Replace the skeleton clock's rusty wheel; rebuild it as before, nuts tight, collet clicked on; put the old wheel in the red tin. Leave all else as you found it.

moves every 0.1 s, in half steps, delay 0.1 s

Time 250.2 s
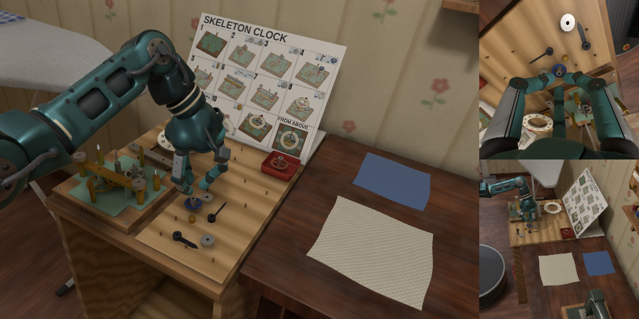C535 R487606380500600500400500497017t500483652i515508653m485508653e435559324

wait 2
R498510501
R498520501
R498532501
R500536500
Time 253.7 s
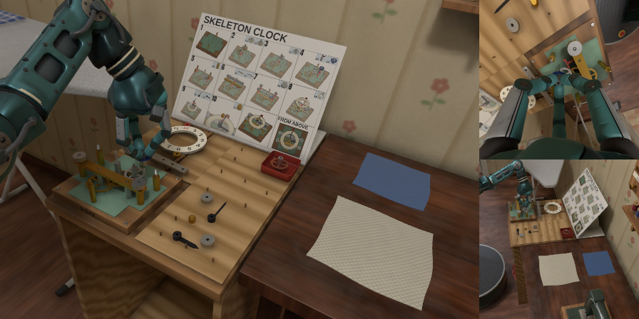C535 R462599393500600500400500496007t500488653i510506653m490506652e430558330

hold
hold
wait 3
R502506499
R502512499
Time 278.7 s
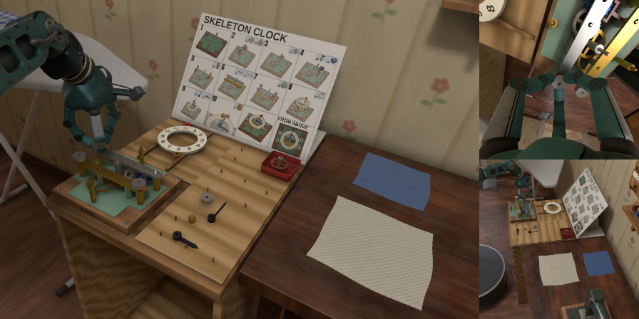C535 R436606407500600504433503426019t500483652i515509652m484509652e424539327

R500500500501610504500
R498500501501612504500
R500500503500612503500
R500500503500612503500
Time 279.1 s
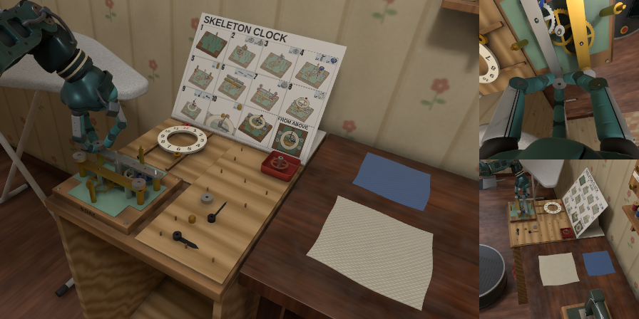C535 R436606407500600504400501495018t500483652i515509652m484509652e422534339

R500500503501612504500
R500500503500612507500
R500500503500612507500
R501500504499612506500
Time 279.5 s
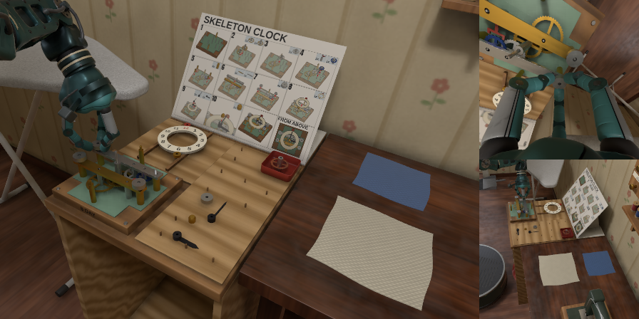C535 R436606407501600504420498560019t500483652i515509652m484509652e423529350

R501500504501612504500
R501500504502614506500
R502500503502614506500
R502500503502614506500
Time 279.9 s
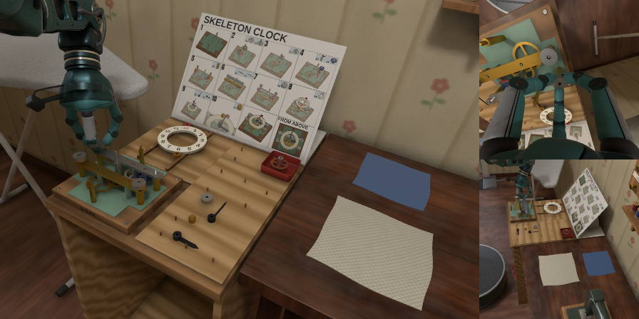C535 R436606406502600504497497600018t500483652i515509652m485509652e429520362

R502500503502614506500
R502500503503614508500
R502500503505612507500
R502500503505612507500
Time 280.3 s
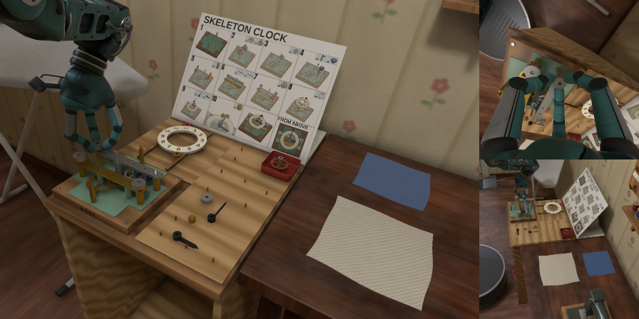C535 R436606407501600503569497572019t500483652i515509652m485509652e435524357

R504500502503614505500
R504500502503614505500
R504500502503614505500
R504500502503614505500
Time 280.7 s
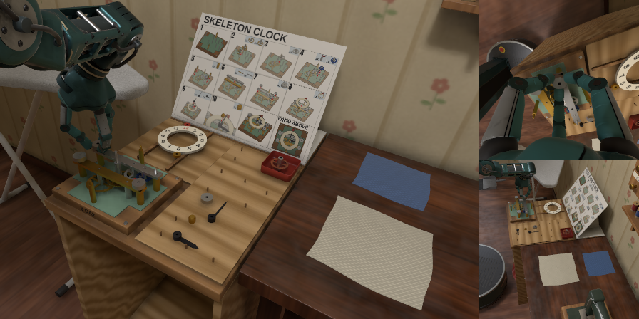C535 R435606407501600502599498512019t500483652i515509652m485509652e436530348

R504500502505614504500
R503500501505614504500
R503500501505614504500
R504500499505612504500
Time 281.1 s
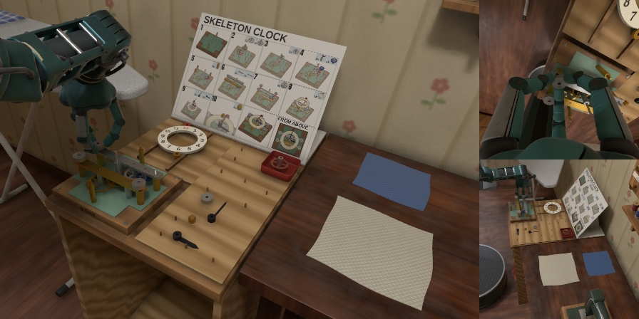C535 R436606407501600502578501437019t500482652i515509652m485509652e432536334

R504500499504608502500
R503498500504588502500
R502498499504564502500i487492493
R502498499503536500500
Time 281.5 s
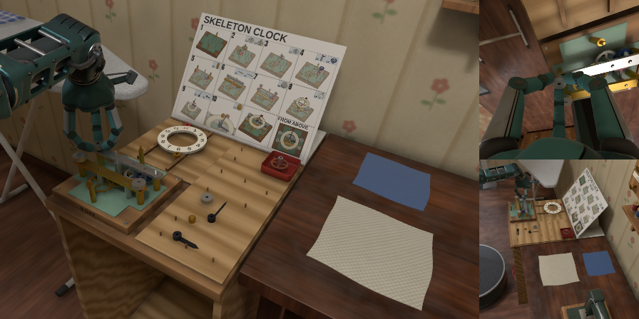C535 R436606407500600502521502402019t500482652i515509652m485509652e428539324

R502500499503516500500
hold
R502498499
Ri488492494m512493494
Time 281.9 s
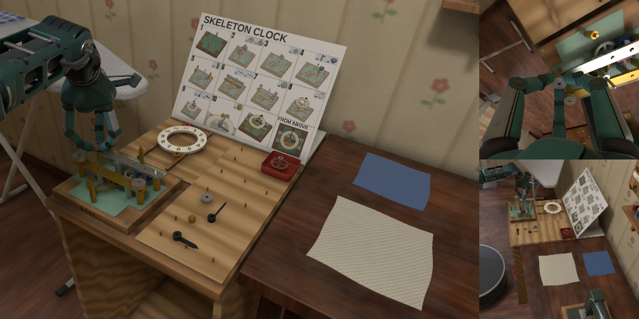C535 R436606407500600503510503401019t500482652i515509652m485509652e427539323

Rt500505498i494496497m506496497
R502498499502498499500t500499500i500500501m500500501
R502496499500492497500i501500500m499500500
R501492502499484498500t500498500i501501500m499501500
R501488502497476500500t500499499i502501499m498501499
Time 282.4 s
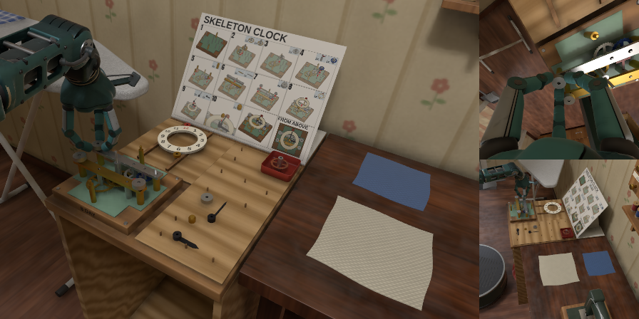C535 R436605407501600503515503401023t500480653i516509653m483510653e427539323

R501484502497468500500t500498499i503502499m498501499
R501488502497444500500t500498500
R501494502497416500500t500498500i503502500m498501500
R501498502500394500500i502501501
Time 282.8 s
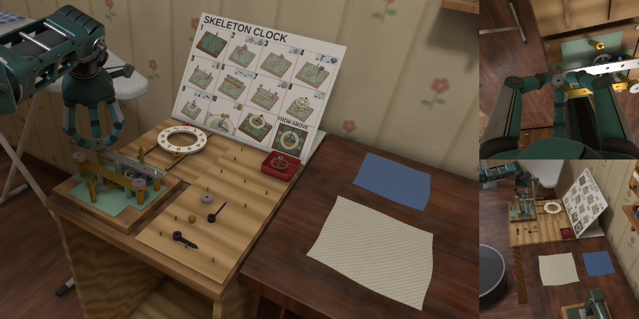C535 R436603407501600501551500414027t500478652i519511652m481511652e429538327

R501500502500386500500
R500500503500382500500t500499501
R500500503499382498500
R500500500499382498500
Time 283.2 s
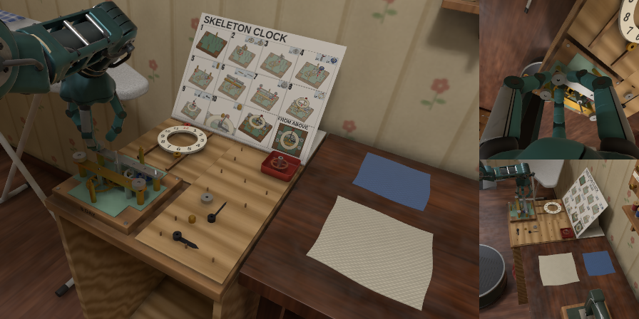C535 R436603407501600502598499479030t500477653i520512653m480511652e434534340

R500500500497382500500
R500498500497382500500
R500498500499382498500
R500500500499382498500
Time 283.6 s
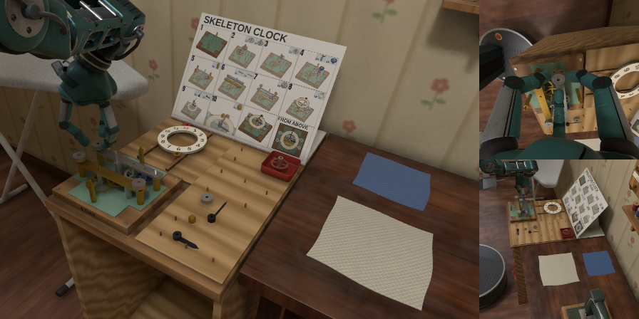C535 R436603407500600502586499550030t500476653i520512653m480511652e436527352

R500500500498384497500
R498498501498382497500
R498498501499382498500
R498500501499382498500
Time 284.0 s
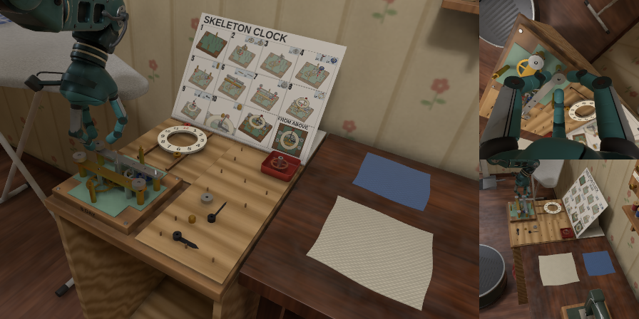C535 R436603407500600501511499599030t500476653i520512653m480511652e431519363

R499500498500382497500
R499500498500382497500
R499500498500384497500
R500502500500382497500
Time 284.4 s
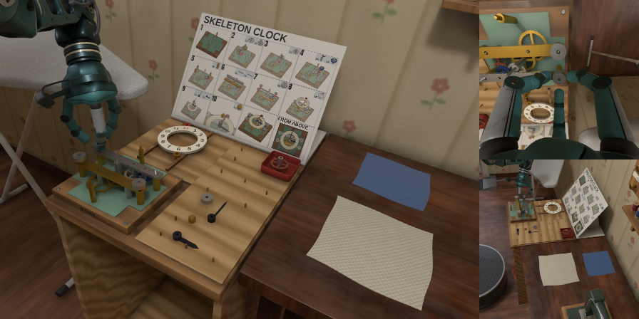C535 R436603407499600501442499581030t500476653i520512653m480511652e426523359

R500502500500382497500
R500500500500382497500
R499500498502382499500
R499500498502382499500
